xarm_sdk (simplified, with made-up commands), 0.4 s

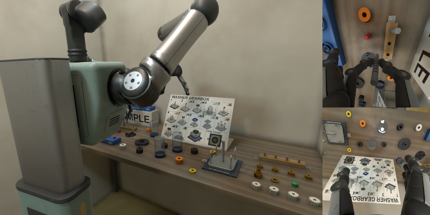R 472 -218 1144, 0 0 -100, 0 100 0, 126, tips 0 -75 145, 23 74 147, 0 74 147, -23 74 147. L 621 192 936, -8 2 -100, 97 -21 -8, 7, tips 0 13 145, 23 -88 140, 0 -11 146, -23 -89 140. Base. Camera -473 -539 1291, 90 38 -22, 38 -92 -3
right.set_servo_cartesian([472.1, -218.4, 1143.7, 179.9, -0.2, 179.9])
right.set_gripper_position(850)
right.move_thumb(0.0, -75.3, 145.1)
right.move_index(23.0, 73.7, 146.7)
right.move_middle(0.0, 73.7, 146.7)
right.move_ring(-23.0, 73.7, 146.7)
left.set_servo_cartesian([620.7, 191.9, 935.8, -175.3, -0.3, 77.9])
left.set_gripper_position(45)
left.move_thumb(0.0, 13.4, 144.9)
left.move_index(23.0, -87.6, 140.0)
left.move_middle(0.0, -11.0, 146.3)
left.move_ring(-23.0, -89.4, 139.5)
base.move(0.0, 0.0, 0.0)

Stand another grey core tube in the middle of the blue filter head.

right.set_servo_cartesian([472.0, -217.3, 1144.0, 180.0, -0.2, 179.9])
right.move_index(23.0, 73.6, 146.8)
right.move_middle(0.0, 73.6, 146.8)
right.move_ring(-23.0, 73.6, 146.8)
left.set_servo_cartesian([543.1, 243.4, 960.5, -174.9, -0.1, 78.0])
left.set_gripper_position(0)
left.move_thumb(0.0, 5.0, 141.8)
left.move_index(23.0, -79.1, 144.9)
left.move_middle(0.0, 2.0, 141.2)
left.move_ring(-23.0, -87.5, 141.3)
